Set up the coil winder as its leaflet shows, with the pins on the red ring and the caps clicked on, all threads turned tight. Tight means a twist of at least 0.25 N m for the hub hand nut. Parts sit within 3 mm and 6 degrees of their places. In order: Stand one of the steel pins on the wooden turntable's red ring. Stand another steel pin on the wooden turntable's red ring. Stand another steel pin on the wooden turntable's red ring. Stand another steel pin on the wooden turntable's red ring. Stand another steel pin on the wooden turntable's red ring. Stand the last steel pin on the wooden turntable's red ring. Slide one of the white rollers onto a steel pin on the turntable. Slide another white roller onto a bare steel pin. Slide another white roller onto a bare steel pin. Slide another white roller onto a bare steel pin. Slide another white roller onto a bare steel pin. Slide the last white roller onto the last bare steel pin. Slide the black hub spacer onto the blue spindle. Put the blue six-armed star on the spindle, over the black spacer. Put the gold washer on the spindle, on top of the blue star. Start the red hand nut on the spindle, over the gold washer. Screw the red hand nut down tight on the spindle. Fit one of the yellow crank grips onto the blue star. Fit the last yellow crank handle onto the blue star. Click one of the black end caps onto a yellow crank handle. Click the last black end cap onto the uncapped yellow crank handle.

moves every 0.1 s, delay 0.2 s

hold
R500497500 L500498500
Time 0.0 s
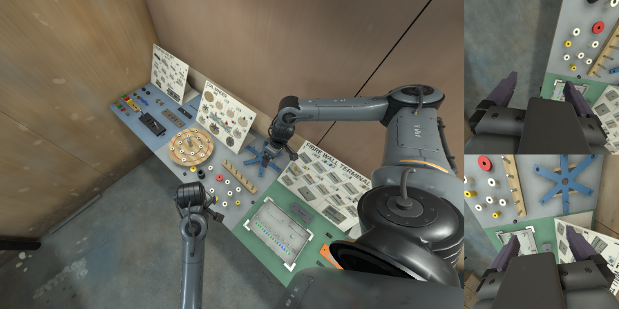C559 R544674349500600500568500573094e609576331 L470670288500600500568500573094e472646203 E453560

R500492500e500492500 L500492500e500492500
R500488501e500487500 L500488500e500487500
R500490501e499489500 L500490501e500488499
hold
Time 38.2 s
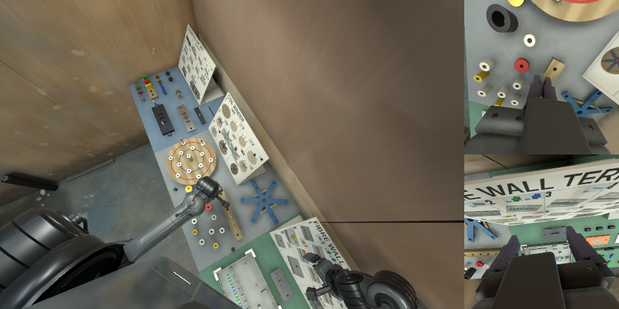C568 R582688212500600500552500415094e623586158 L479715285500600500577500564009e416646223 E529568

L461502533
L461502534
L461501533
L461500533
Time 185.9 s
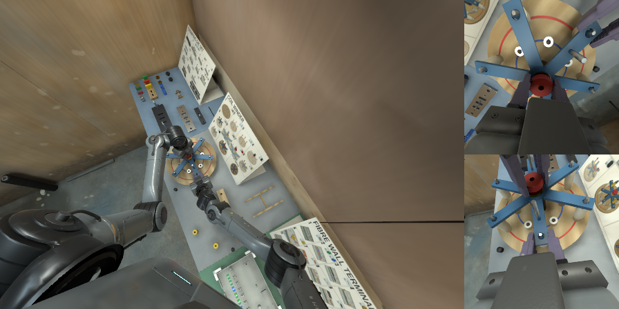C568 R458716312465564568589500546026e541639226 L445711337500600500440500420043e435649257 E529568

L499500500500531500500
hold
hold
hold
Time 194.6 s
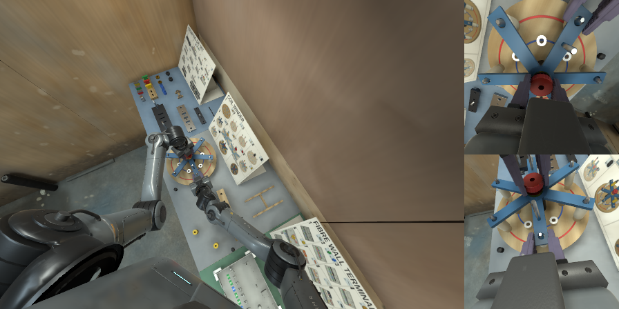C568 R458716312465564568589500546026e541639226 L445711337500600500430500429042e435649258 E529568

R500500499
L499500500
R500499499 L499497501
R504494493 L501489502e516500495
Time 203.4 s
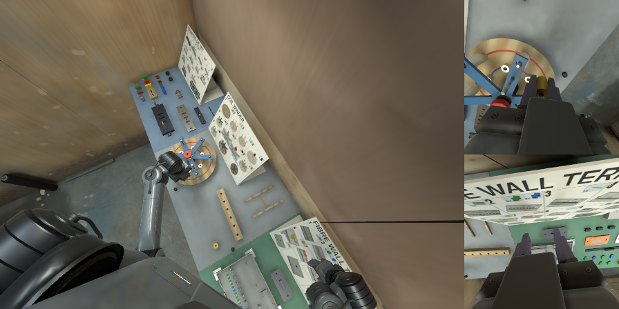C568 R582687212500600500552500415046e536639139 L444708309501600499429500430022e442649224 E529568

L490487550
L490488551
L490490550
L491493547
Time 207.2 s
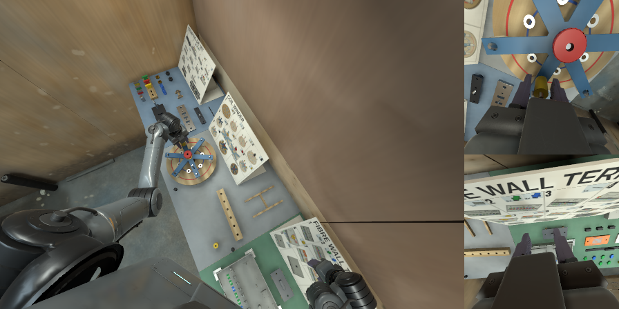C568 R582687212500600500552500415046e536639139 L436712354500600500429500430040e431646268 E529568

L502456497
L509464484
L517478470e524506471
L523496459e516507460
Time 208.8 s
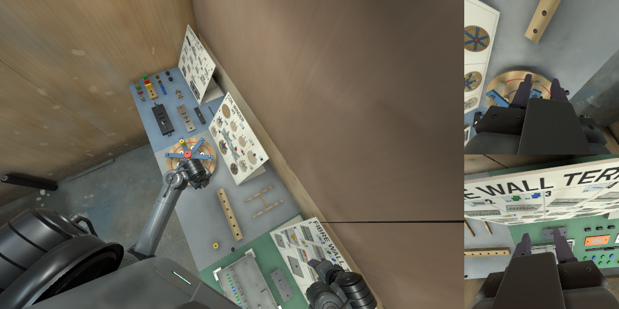C568 R582687212500600500552500415046e536639139 L470707296499600500429500430040e432648220 E529568

L516515453
L513516452
L511516451
L508516450
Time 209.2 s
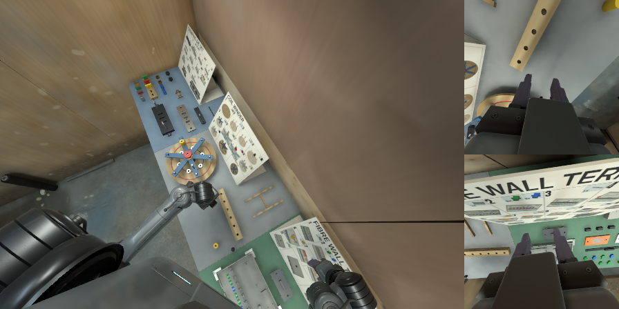C568 R582687212500600500552500415046e536639139 L478714275500600500429500430040e413645220 E529568

L506516450
L505516451
L505516451
L505516452
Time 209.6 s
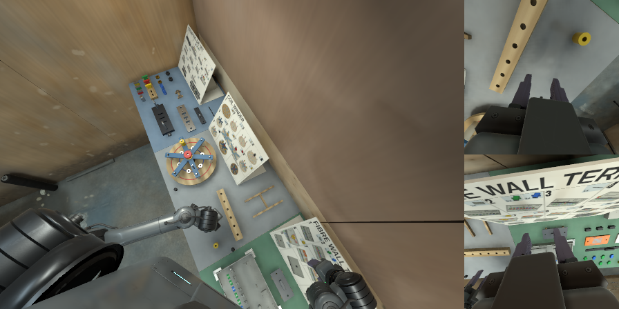C568 R582687212500600500552500415046e536639139 L481721252500600500429500430040e398641235 E529568

L505514454
L503511465
L501508477
L501504489
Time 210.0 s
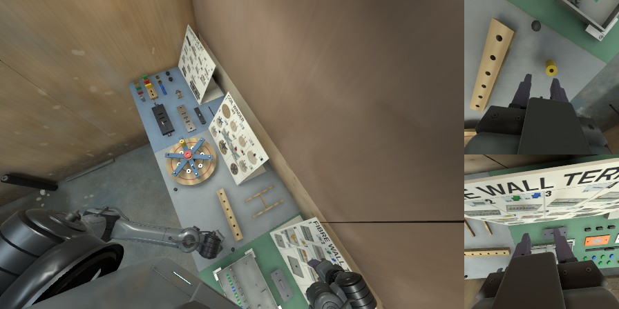C568 R582687212500600500552500415046e536639139 L484727231500600500429500430040e400642250 E529568

hold
hold
L500500500
hold
L500506499
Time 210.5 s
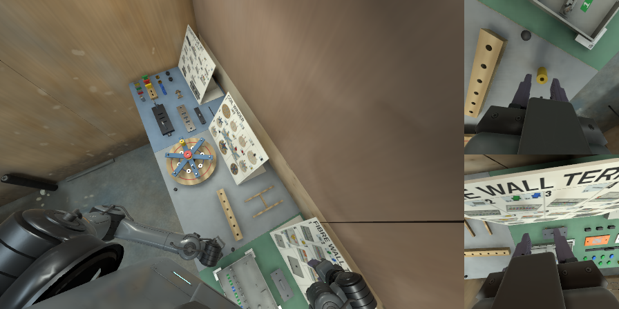C568 R582687212500600500552500415046e536639139 L484729227500600500429500430040e402643252 E529568

L500513500
L500519500
L500522500
L499519500
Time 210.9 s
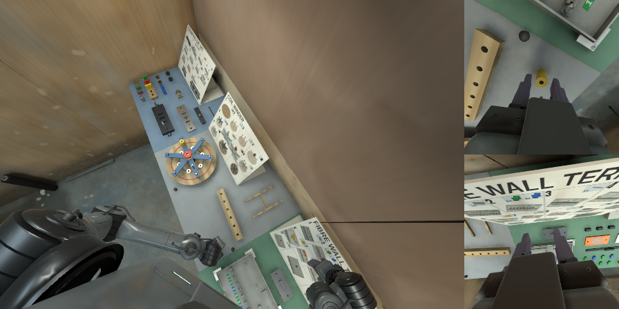C568 R582687212500600500552500415046e536639139 L484733227500600500429500430040e403644252 E529568

L500513500
L500507500
hold
hold
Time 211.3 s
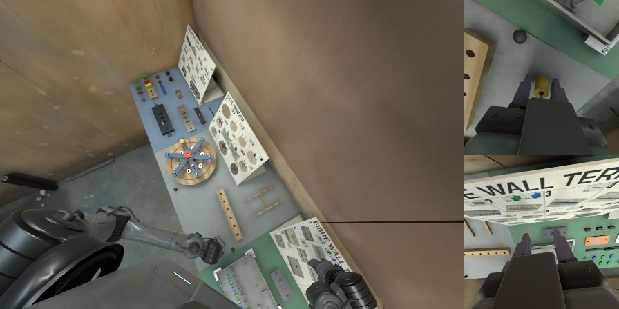C568 R582687212500600500552500415046e536639139 L484740227500600500429500430040e406645251 E529568

L499500500500500500460
hold
hold
hold
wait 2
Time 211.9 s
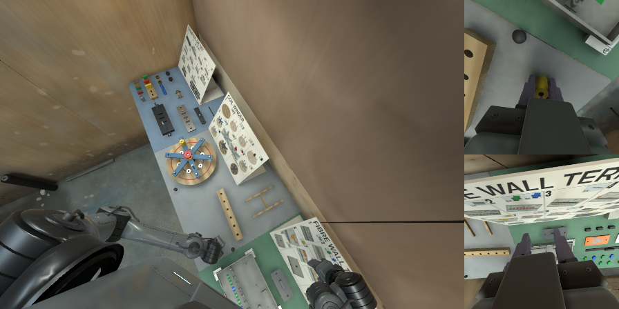C568 R582687212500600500552500415046e536639139 L484740227500600500429500430024e407645251 E529568

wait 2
L501491501
L503482505
L511480519
L519483534
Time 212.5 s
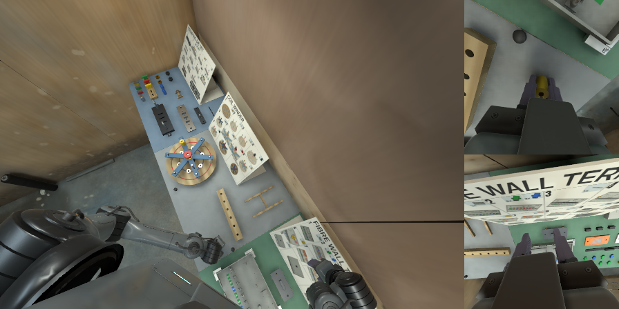C568 R582687212500600500552500415046e536639139 L484739227500600500429500430023e406645251 E529568

L524484541
L524486542
L524487543
L524486544
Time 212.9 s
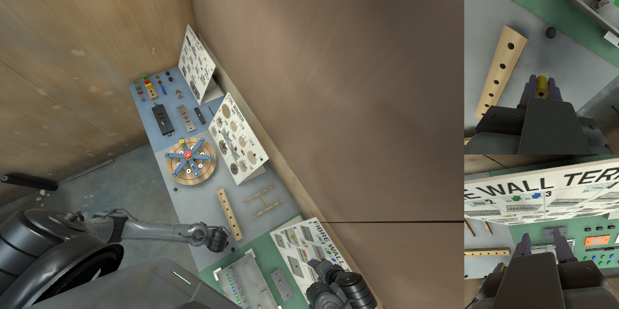C568 R582687212500600500552500415046e536639139 L491731240500600500429500430023e406645247 E529568

L523486544
L520486544
L513484545
L504482546
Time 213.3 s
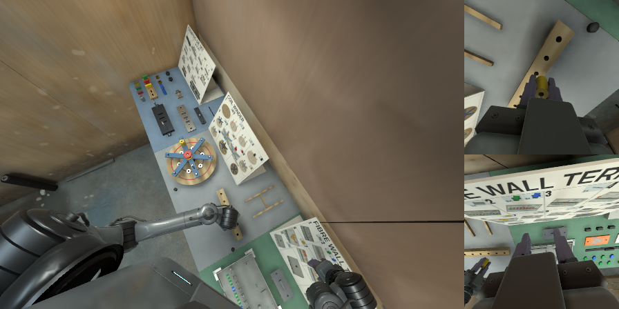C568 R582687212500600500552500415046e536639139 L501725259500600499429500430023e417649241 E529568

L493482545
L482482542
L471483537
L465484533
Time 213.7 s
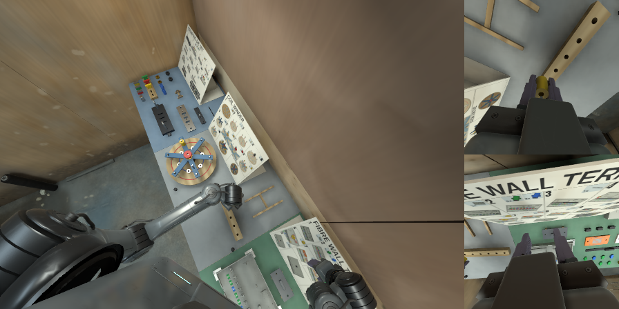C568 R582687212500600500552500415046e536639139 L503717279500600499429500430023e427650238 E529568

L462485530
L461485529e509498485
L461485529
L460485529
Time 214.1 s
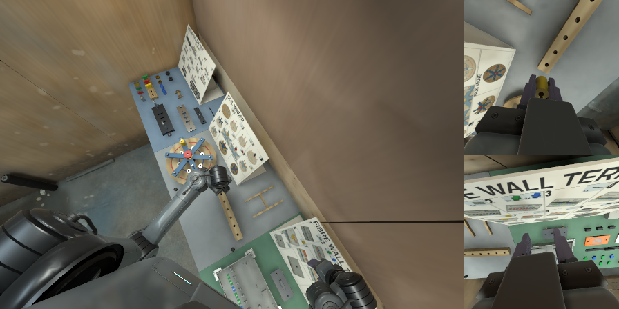C568 R582687212500600500552500415046e536639139 L489710294500600499429500430023e431650230 E529568

L461485530
L462485530
L462486529
L464487527
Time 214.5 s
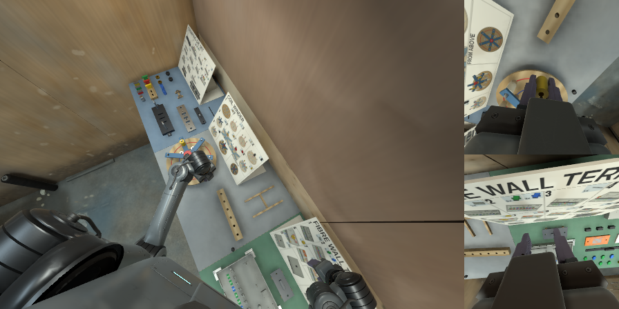C568 R582687212500600500552500415046e536639140 L471704307500600499429500430023e440649226 E529568

L472491522
L482496516
L491498508
L497499503
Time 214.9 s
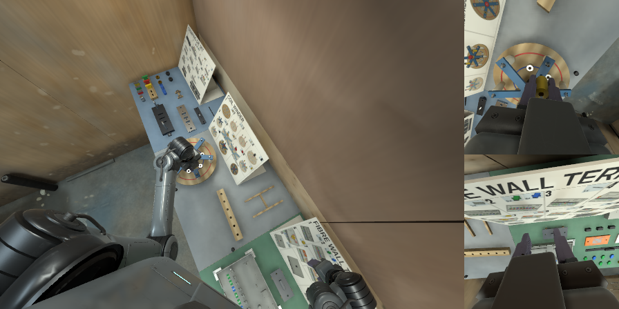C568 R582687212500600500552500415046e536639140 L456699318500600499429500430023e448649232 E529568

hold
hold
L501502500
L501505500
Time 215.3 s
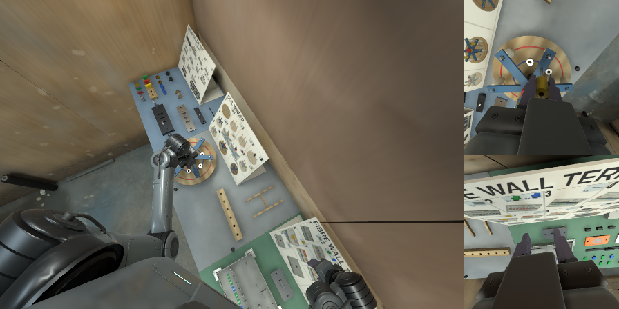C568 R582687212500600500552500415046e536639140 L453698320500600500429500430023e448649234 E529568

L500509500
L500513500
L500521500
L500527500
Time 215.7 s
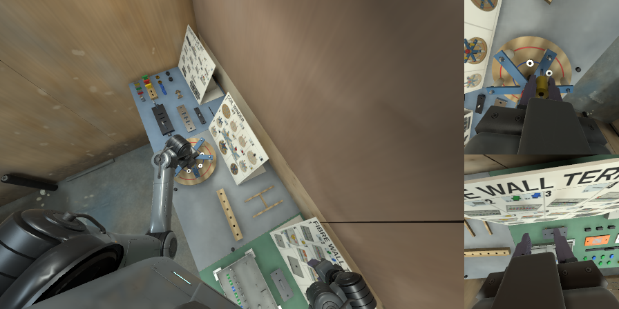C568 R582687212500600500552500415046e536639139 L453700320500600500429500430023e446650234 E529568

L500525500
L500518500
L500510501
hold
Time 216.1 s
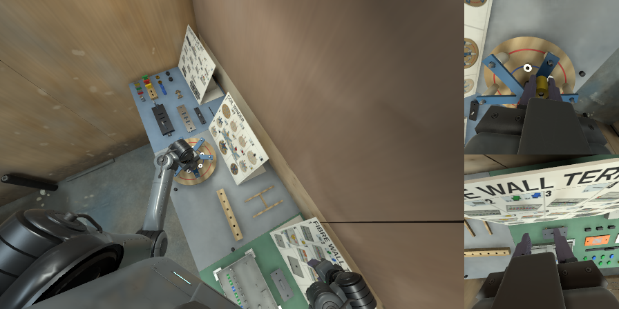C568 R582687212500600500552500415046e536639140 L453711320500600499429499430023e437650235 E529568

hold
L500501500500500500517
hold
hold
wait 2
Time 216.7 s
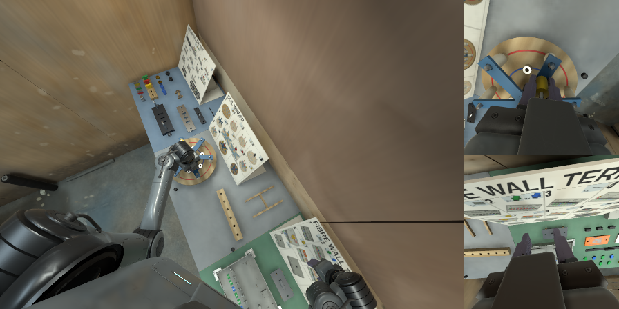C568 R582687212500600500552500415046e536639140 L453713320500600500429500430023e435650236 E529568

hold
L500497500
L501488500
L501477500
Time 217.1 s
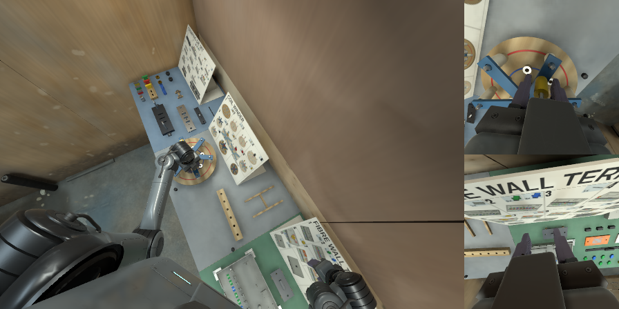C568 R582687212500600500552500415046e536639139 L453713320500600500429500430040e435650236 E529568

L500462500
L499455500
L499470499e519498498
Le499500497
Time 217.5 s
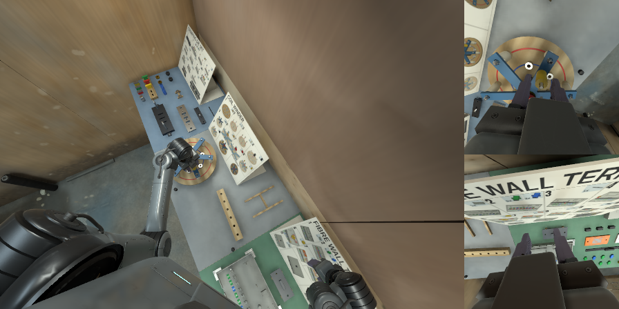C568 R582687212500600500552500415046e536639139 L453703320500600500429500430040e444650234 E529568

L498500499500501501494e490501497
L490503492500506500500e491500489
L477506482500512500500e494498478
L470518475500515500500e491497473
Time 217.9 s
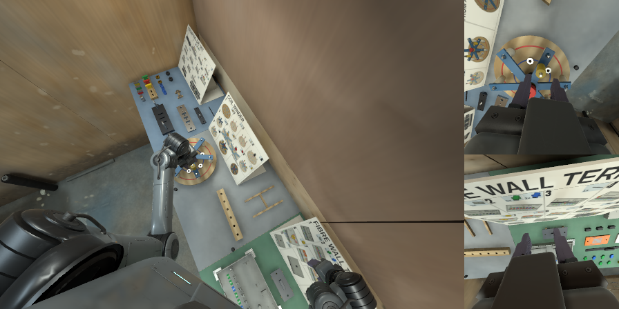C568 R582687212500600500552500415046e536639139 L453696319500600500428500430040e447649233 E529568

L469531475500515500500e485497474
L470538476500515500500
L470540477500515500500
L471540477500515500500
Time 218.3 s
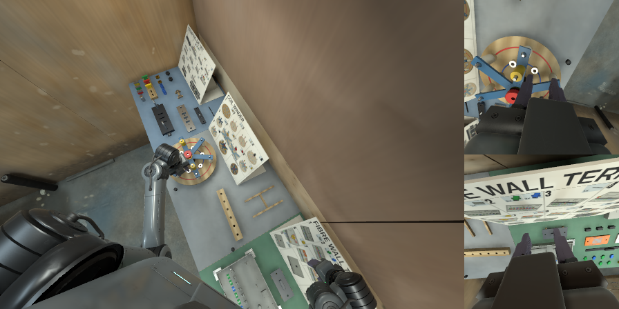C568 R582687212500600500552500415046e536639139 L441703310500600500416500446034e443648222 E529568

L472539478501514500500
L477533481501511500500e461494491
L483523486500508500500
L491512493500505500500
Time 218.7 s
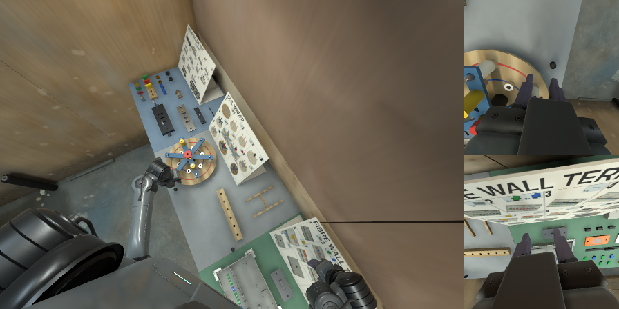C568 R582687212500600500552500415046e536639139 L429721300500600500406500467034e431646215 E529568

L498505498
hold
hold
hold
